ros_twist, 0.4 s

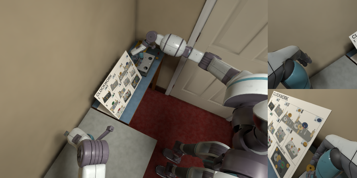R 681 -449 908, -16 30 -94, 86 51 2, 9, tips 22 37 153, 24 76 155, 9 55 81. L 595 249 1149, 0 0 -100, -100 0 0, 119, tips 21 14 152, 30 -130 154, 6 -130 154. Base. Camera 347 257 1897, 21 -43 -88, -88 -47 2

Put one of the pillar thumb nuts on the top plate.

right_twist: {linear: {x: 0.000, y: -0.002, z: -0.024}, angular: {x: -0.01, y: 0.00, z: -0.15}}
right_gripper: {position: 0.000}
right_thumb: {thumb_x: 0.000, thumb_y: 0.000, thumb_z: 0.000}
right_index: {index_x: 0.000, index_y: 0.000, index_z: 0.000}
right_middle: {middle_x: 0.000, middle_y: 0.000, middle_z: 0.000}
left_twist: {linear: {x: 0.000, y: 0.000, z: 0.000}, angular: {x: 0.00, y: 0.00, z: 0.00}}
left_gripper: {position: 0.119}
left_thumb: {thumb_x: 0.000, thumb_y: 0.000, thumb_z: 0.000}
left_index: {index_x: 0.000, index_y: 0.000, index_z: 0.000}
left_middle: {middle_x: 0.000, middle_y: 0.000, middle_z: 0.000}
cmd_vel: {linear: {x: 0.000, y: 0.000}, angular: {z: 0.000}}
